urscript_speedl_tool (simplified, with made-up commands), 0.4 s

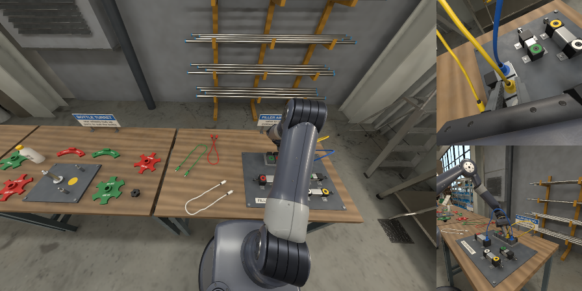R 439 690 496, 67 73 -15, -21 -1 -98, 25. Base. Head 4 50. Camera 767, 0 77 64, 100 0 0

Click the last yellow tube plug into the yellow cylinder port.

speedl(in_tool([0.042, -0.012, -0.170, -0.03, -0.33, 0.09]), a=5)
rq_move(196)
set_base([0.000, 0.000, 0.000])
set_head([0.00, 0.00])
